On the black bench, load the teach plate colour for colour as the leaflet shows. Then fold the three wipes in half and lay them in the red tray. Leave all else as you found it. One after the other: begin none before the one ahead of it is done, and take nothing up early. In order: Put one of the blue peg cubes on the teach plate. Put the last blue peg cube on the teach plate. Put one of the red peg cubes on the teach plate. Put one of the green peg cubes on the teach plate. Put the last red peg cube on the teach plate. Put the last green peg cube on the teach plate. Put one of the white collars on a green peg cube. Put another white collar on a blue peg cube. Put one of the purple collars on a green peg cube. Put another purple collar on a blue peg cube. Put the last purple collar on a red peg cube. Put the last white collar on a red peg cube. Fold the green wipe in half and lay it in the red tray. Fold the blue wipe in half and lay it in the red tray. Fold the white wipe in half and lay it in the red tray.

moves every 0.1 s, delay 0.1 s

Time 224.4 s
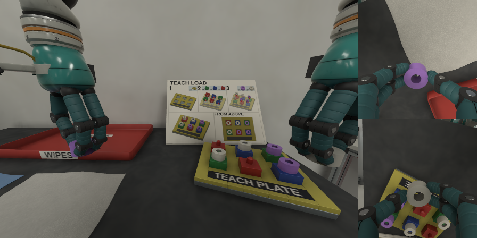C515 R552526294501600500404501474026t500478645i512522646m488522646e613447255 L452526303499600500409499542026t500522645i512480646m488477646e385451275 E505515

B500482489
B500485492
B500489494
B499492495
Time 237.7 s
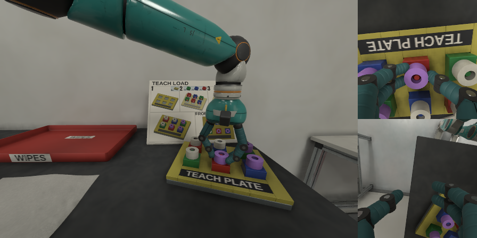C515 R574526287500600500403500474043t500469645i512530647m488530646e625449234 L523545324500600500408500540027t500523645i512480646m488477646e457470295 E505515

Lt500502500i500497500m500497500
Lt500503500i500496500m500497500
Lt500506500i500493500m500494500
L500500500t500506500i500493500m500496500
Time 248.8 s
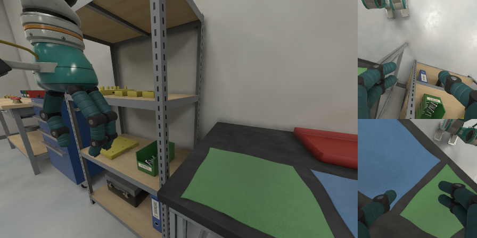C515 R574525287500600500403500474065t500459645i512540647m488540646e625449234 L453525302500600500403500525065t500541646i512460646m488460647e386451275 E505515

R495504512500505500500 L517504499500502500500
R492507519500509500500 L527506499500503500500
R489508525500511500500 L535508498500503500500
R489509527500511500500 L539509497500504500500
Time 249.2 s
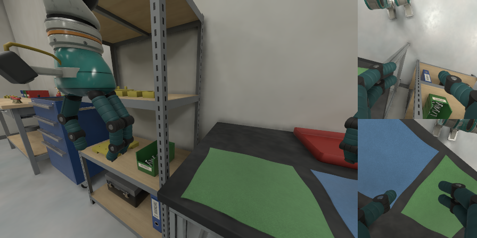C515 R572527292500600500402500481065t500459645i512540647m488540646e623450240 L460527302500600500404500528065t500541646i512460646m488460647e391452280 E505515

R489509527500511500500 L540509497500504500500
R488509527500512501500 L540508498500504500500
R488509527500512501500 L539508498500504500500e538503516
R489509527500512500500 L539508498501504500500
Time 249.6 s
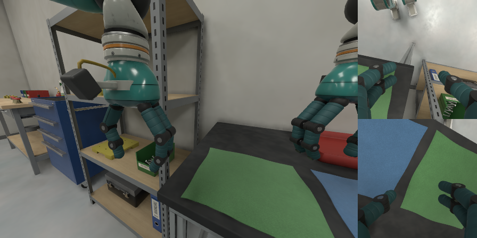C515 R566532305500600499400500501065t500459645i512540647m488540646e617452251 L480531301500600500406500534065t500541646i512460646m488460647e407454289 E505515

R489508527501511500500 L539508497501503499500
R488508527501511500500 L539509497500503499500
R488509527500512500500e480504521 L539509497500504500500
R489509527500512500500 L539509498500504500500
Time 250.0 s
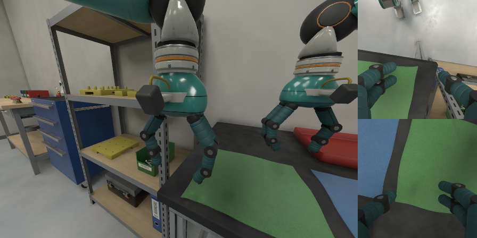C515 R562535316500600500401500516065t500459645i512540647m488540646e610455261 L495534300500600500408500538065t500541646i512460646m488460647e424457295 E505515

R489508527501511500500 L539508498500504500500
R488510526500511500500 L540509497500504499500
R489509526500511500500 L539508498501504499500
R490508525501511500500 L536508498501504499500
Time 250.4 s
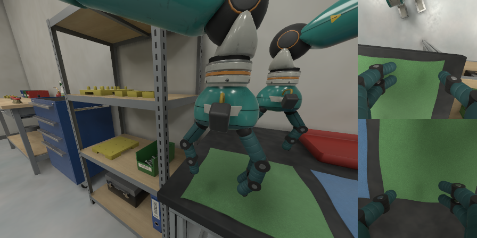C515 R556540329500600499407500536065t500459645i512540647m488540646e600458270 L515539299500600500410500544065t500541646i512460646m488460647e441461296 E505515

R491507522501510500500 L532507498500503500500
R493506516500507500500 L525505498500502500500
R495504512500505500500 L518503499501502499500
R497502506 L509502500
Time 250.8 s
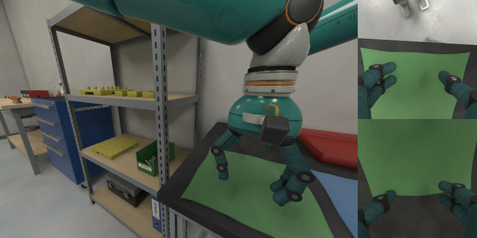C515 R553542337500600500412500547065t500459645i512540647m488540646e592462276 L527541298499600499412500548065t500541646i512460646m488460647e455465295 E505515

hold
L500500500500500500500
hold
R500501501 L500501500
R500505501 L499505500
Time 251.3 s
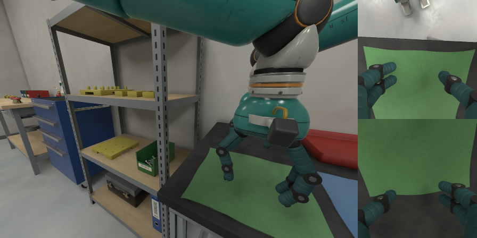C515 R552543338500600500413500549065t500459645i512540647m488540646e591463277 L529542298500600500413500549065t500541646i512460646m488460647e457465294 E505515

R500510501 L499510501
R501515502 L500515501
R501519503 L500519502
R501520503500501501500 L499519502
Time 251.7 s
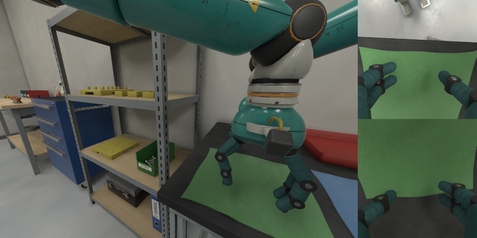C515 R552547339500600500413500549065t500459645i512540647m488540646e590466278 L529546298500600500413500549065t500541646i512460646m488460647e458468294 E505515

R500517503 L500517501
R500513502 L500513501
R500509501 L499510501
R500505501
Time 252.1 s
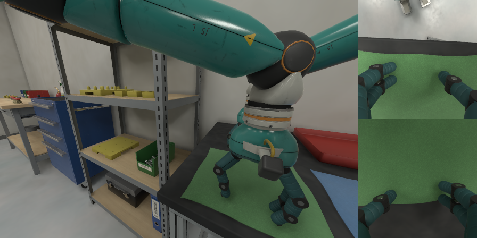C515 R552555340499600500413500549065t500459645i512540647m488540646e589470279 L529553299500600500413500549065t500541646i512460646m488460647e458472294 E505515

hold
L501500500
hold
hold
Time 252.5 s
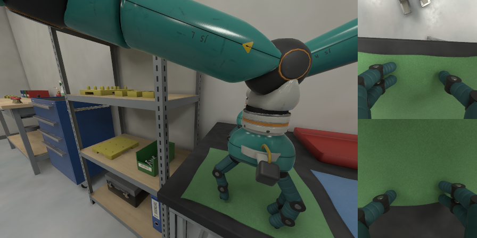C515 R552556340500600500413500549065t500459645i512540647m488540646e588471279 L529555299500600500413500549065t500541646i512460646m488460647e458473294 E505515

R500502500 L500502500
R500503500 L500504500
R500504500 L500504500
R500503500 L500503500
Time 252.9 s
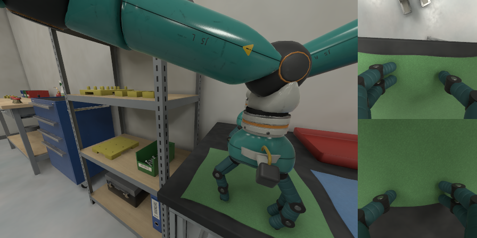C515 R552557340500600500413500549065t500459645i512540647m488540646e588472279 L529556299500600500413500549065t500541646i512460646m488460647e459474294 E505515

R500502500
hold
hold
hold
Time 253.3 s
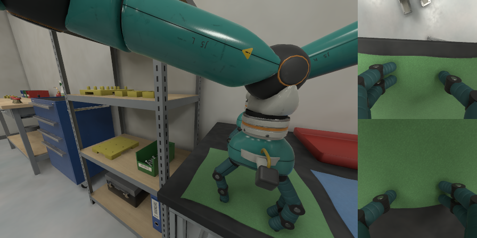C515 R552558340500600500413500549065t500459645i512540647m488540646e588472280 L529556299500600500413500549065t500541646i512460646m488460647e459474294 E505515

R500501500 L500502500i500499501
R500502500 L500503500
hold
Lm500499500
Rt500500501
hold
Rt500505500i500496500m500496500 Lt500496500i500504500m500504500
Rt500505500i500495500m500495500 Lt500495500i500505500m500505500
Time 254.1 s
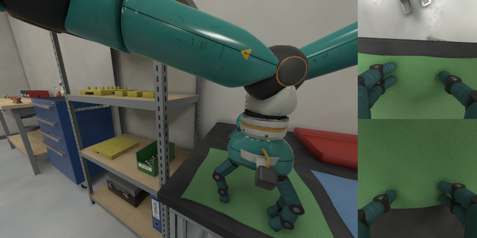C515 R552558340500600500413500549065t500458646i512540647m488540646e588472280 L529556299501600500413501549064t500541646i512460646m488460647e458474294 E505515

Ri500495500 Lt500495500
Rt500505500i500495500m500495500 Lt500495500i500505500m500505500
R499502501t500505500i500495500m500495500 Lt500495500i500505500m500505500
Ri500495500m500495500 Lt500495500
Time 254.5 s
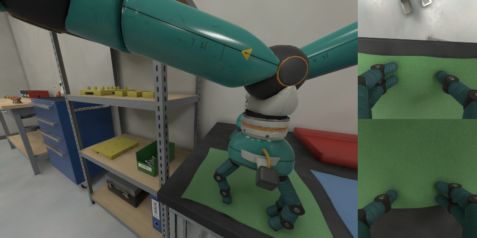C515 R553558340500600500413500549057t500460645i512534647m488535646e588472280 L529556299501600500413501549058t500537646i512462646m488462647e458474294 E505515

Rt500501500i500495500m500495500 Lt500495500m500505500
Ri500495500m500495500 Lt500495500i500505500m500505500
Ri500495500m500495500 Lt500494500
Rt500501500i500495500m500495500 Li500500501m500501500
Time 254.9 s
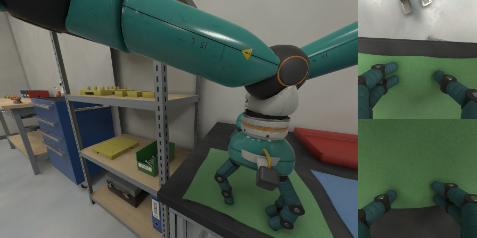C515 R552558340500600500413500549054t500459645i512529647m488531646e588472280 L529556299501600500413501549053t500533646i512463646m488464647e459474294 E505515

Rt500501500i500495500m500495500 Lt500494500
Ri500495500m500495500 Lt500494500
Rt500501500i500495500m500495500 Lt500494500
Rt500501500i500494500m500495500 Lt500493500i500501500
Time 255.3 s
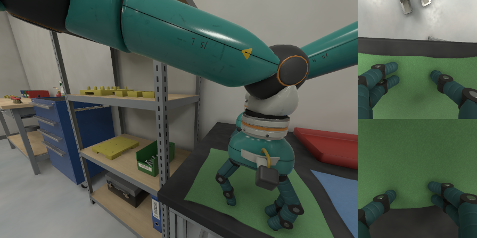C515 R552558341500600500413500549050t500458645i512523647m488528647e588472280 L529556299501600500413501549048t500528646i512462647m488464647e459474294 E505515

Ri500494500m500495500 Lt500493499i500501500
R501502500500500500500t500501500i500494500m500494500 Lt500492499i500501500
Ri500494500 Li500501500
Ri500494500m500493499 Lt500494500m500499500
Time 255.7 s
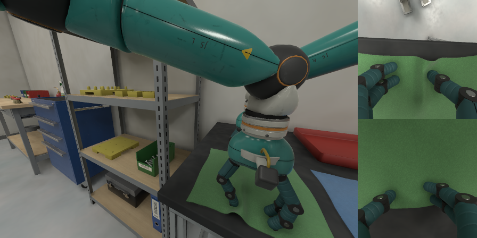C515 R552558341500600500413499549046t500458645i512517647m488527647e588472280 L529556299500600500413500549043t500523646i512462647m488465647e459474294 E505515

Ri500494500m500498499 Lt500494500m500499500
Ri500494500 Lt500494500
Ri500494500 Lt500497499m500501500
Ri500493499 Lt500489496i500509499m500508499
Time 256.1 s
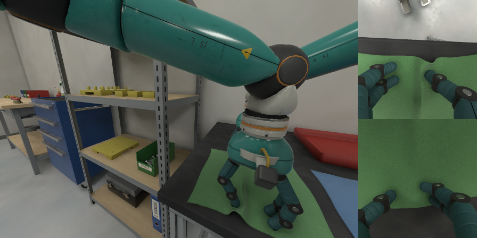C515 R552558341500600500413499549042t500458645i512511647m488524647e588472280 L529556299500600500413500549041t500520647i512460647m488464647e459474294 E505515

Rt500501500i500497499 Lt500481491i500516497m500515497
Rt500510499i500491496m500493498 Lt500477489i500521497m500520496
Rt500520497i500485493m500486496 Lt500483492i500520497m500516497
Rt500526494i500481491m500482494 Lt500489496i500515497m500511497
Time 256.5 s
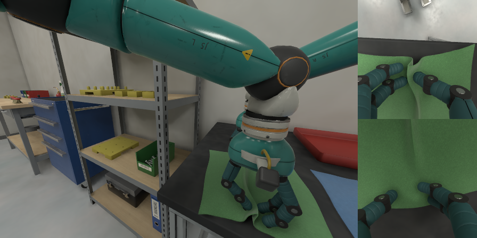C515 R552558341499600500413499549038t500460645i512508647m488523646e588472280 L529557299500600500413500549011t500502639i512471645m488477644e459474294 E505515

Rt500523494i500485493m500484495 Lt500493499i500512497m500509498
Rt500515495i500488496m500487497 Lt500493499i500510498m500509498
Rt500509497i500492498m500490498 Lt500493498i500510498m500510498
Rt500493505i500509507m500509506 Lt500492497i500512497m500511497
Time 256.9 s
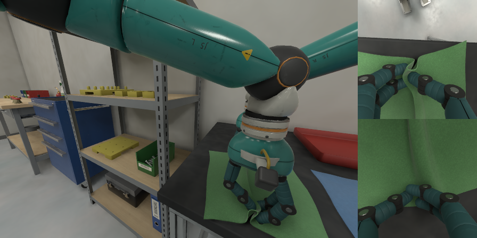C515 R552558340500600500413500549000t500485640i512491640m488502640e588472280 L529556299500600500413500549000t500494638i512480645m488483644e459474294 E505515

Rt500495505i500509506m500507506 Lt500491496m500512496
Rt500497504i500512505m500505505 Li500513496m500513496
R500500500t500501502i500503502 L500500500t500491495m500513495
Rt500503501m500497501 Lt500490495i500514495m500514495
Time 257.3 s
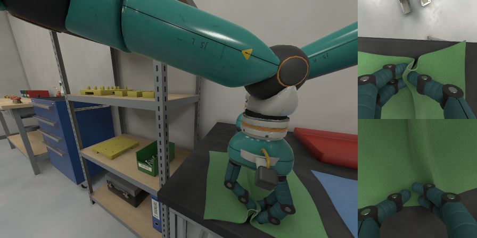C515 R552558341500600500413500549005t500481645i512501646m488507646e588472280 L529556299500600500413500549000t500494639i512480645m488483645e459474294 E505515

Rt500504500i500499500m500496500
Rt500505500m500495500
Rt500506500m500495500 Li500515495
Rt500502499i500499499m500499499 Lt500490494m500515494
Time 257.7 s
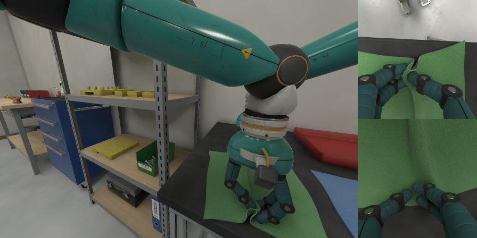C515 R552558340500600500413500549001t500484646i512500647m488504647e588472280 L529556299500600500413500549000t500493639i512480646m488482646e459474294 E505515

Rt500512495i500492496m500492496
Rt500520491i500486493m500486493
Rt500522489i500485491m500484492
Rt500518490i500486492
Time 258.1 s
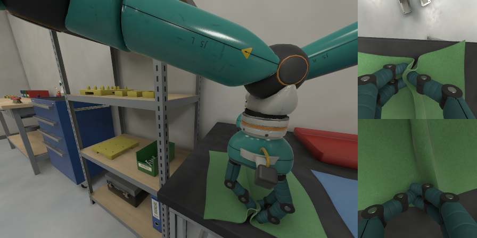C515 R552558340500600500413500549000t500491643i512496645m488498644e588472280 L529556299500600500413500549000t500493639i512480646m488482646e459474294 E505515

hold
R500499500
R500496500t500516491
R500492500
R500490500i500491493m500490494
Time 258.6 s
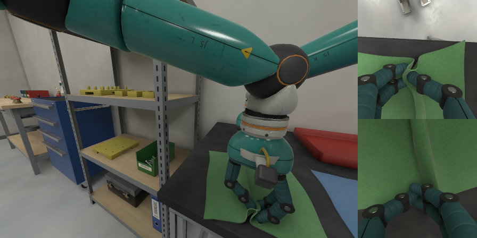C515 R552557340500600500413500549000t500492643i512496645m488497644e588472280 L529556299500600500413500549000t500493639i512480646m488482646e459474294 E505515

R500490500t500510494i500495495m500494496
R501492500t500504498i500500499m500499499
R501496500t500497500i500504501m500504501
R500499500t500496502i500505502m500505502
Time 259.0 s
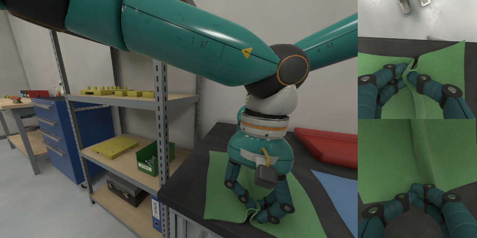C515 R552553340500600500413500549000t500492643i512499644m488499644e589469279 L529556299500600500413500549000t500493639i512480646m488482646e459474294 E505515

Rt500497501
R500500500m500502501
Rt500507497i500495498m500495498
Rt500504498i500498498m500498498
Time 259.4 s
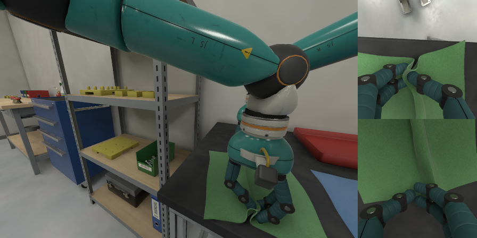C515 R552552340500600500413500549000t500489644i512503646m488502646e589469279 L529556299500600500413500549000t500493639i512480646m488482646e459474294 E505515

R500500500t500488502i500516502m500516502
R499500500t500471503i500531503m500535503
Rt500467502i500534502m500538502
R498500500t500476500
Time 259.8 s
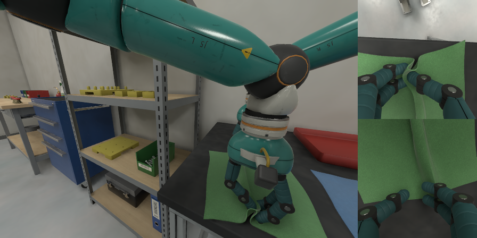C515 R552552340500600500413500549019t500479645i512515647m488515647e589469279 L529556299500600500413500549000t500493639i512480646m488482646e459474294 E505515

R498500499500500499500i500518499m500515499
R498500499m500507499
R498500499
R498499500499500500500
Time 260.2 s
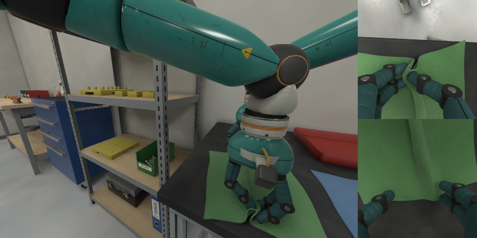C515 R551552340501600500413500549069t500456645i512541647m488542647e588469279 L529556299500600500413500549000t500493639i512480646m488482646e459474294 E505515

hold
R499500500
R498500499500500499500
R498500499
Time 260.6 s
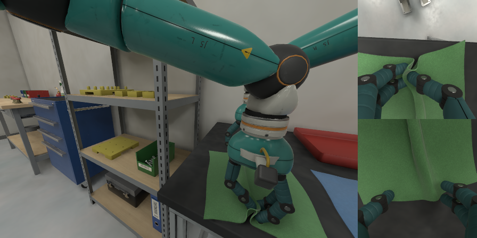C515 R551552340501600499413501549071t500455645i512544647m488544647e587469280 L529556299500600500413500549000t500493639i512480646m488482646e459474294 E505515

R498500499
R499500499499500500500
R499499500
R498499500500500499500
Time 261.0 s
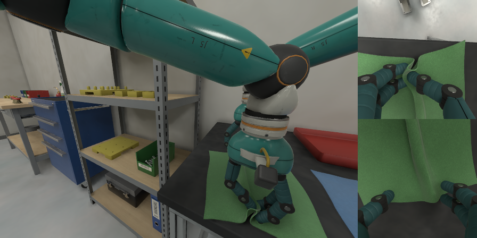C515 R550552340502600499413502549071t500455645i512544647m488544647e587469280 L529556299500600500413500549000t500493639i512480646m488482646e459474294 E505515

hold
R498500499
hold
R499500500499499500500
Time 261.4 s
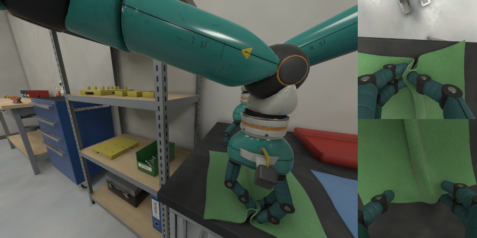C515 R549552339503600499413503549071t500455645i512544647m488544647e586468280 L529556299500600500413500549000t500493639i512480646m488482646e459474294 E505515

hold
R499500500
hold
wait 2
R501502500
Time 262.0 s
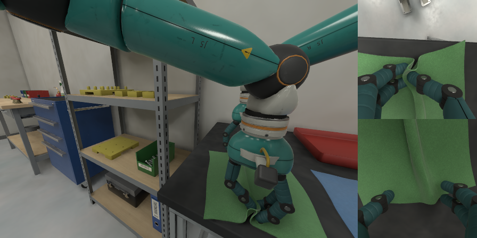C515 R549551339503600498413503548071t500455645i512544647m488544647e586468280 L529556299500600500413500549000t500493639i512480646m488482646e459474294 E505515

R501505500
R501509500500501499500
R501511499
R502511499
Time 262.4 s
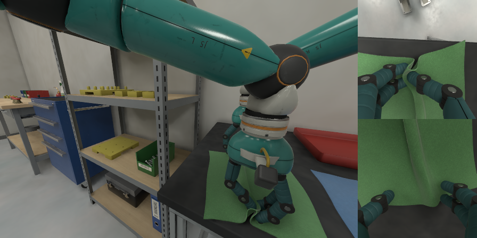C515 R549554339503600498413504549071t500455645i512544647m488544647e585469281 L529556299500600500413500549000t500493639i512480646m488482646e459474294 E505515

R502510499
R501508500
R500505500501500500500
R501504499
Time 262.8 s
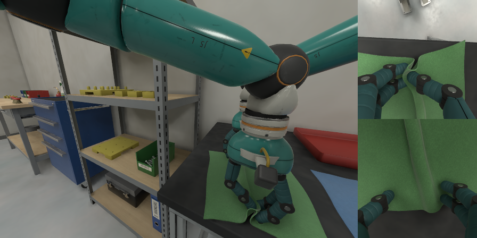C515 R550557339503600498413504549071t500455645i512543647m488543647e585472281 L529556299500600500413500549000t500493639i512480646m488482646e459474294 E505515

Rm500501500
Ri500501500
Rm500501500
Rt500505500i500496500m500496500
R500503500t500512500i500488500m500488500
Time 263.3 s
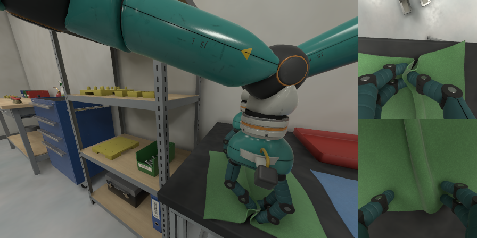C515 R550558339503600500413502549071t500455645i512543647m488543646e586472281 L529556299500600500413500549000t500493639i512480646m488482646e459474294 E505515

Rt500512500i500488500m500488500
R502503499t500512500i500488500m500488500
Rt500505500i500492500m500488500
Rt500505500i500501500m500495500
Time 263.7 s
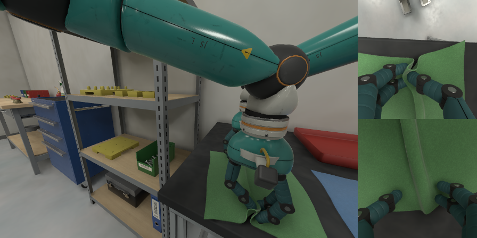C515 R549558339502600500413502549049t500469645i512537647m488534647e586472281 L529556299500600500413500549000t500493639i512480646m488482646e459474294 E505515

Rm500495500
Rt500503500m500495500
Rm500499500
Rt500505499i500495499m500495499
Rt500501500i500497500m500499500
Rt500499500i500488500
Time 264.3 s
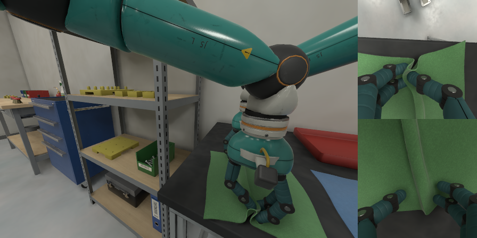C515 R549558339502600500413502549042t500475645i512537646m488532646e586472281 L529556299500600500413500549000t500493639i512480646m488482646e459474294 E505515

Rt500505499i500496500m500495499
Rt500515496i500490498m500487498
Rt500498501i500499500m500495500
Rt500498501i500498500m500500501
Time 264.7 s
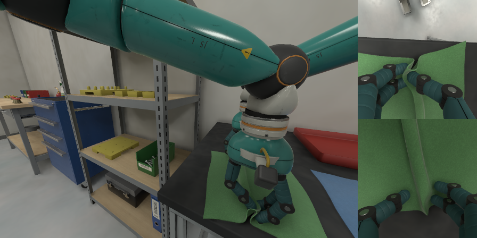C515 R549558339503600500413502549029t500483643i512532646m488526646e586472281 L529556299500600500413500549000t500493639i512480646m488482646e459474294 E505515

Rt500491502i500492501m500500501
Ri500490501
Ri500489500
Ri500488499
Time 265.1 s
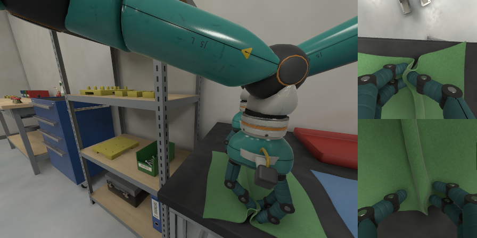C515 R549557339502600500413502549036t500475645i512531648m488525647e586472281 L529556299500600500413500549000t500493639i512480646m488482646e459474294 E505515

Ri500488498
Ri500488498
R503503498500500500500
R503503499501500502500
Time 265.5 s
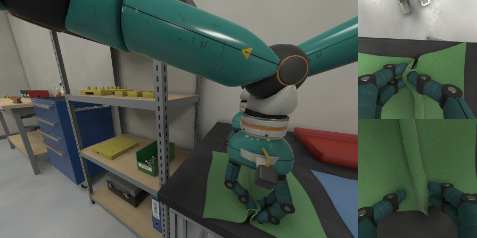C515 R549558339502600500413502549032t500474645i512521646m488526647e586472281 L529556299500600500413500549000t500493639i512480646m488482646e459474294 E505515

Ri500503500
Rt500499500i500506501
Ri500506501m500498500
hold
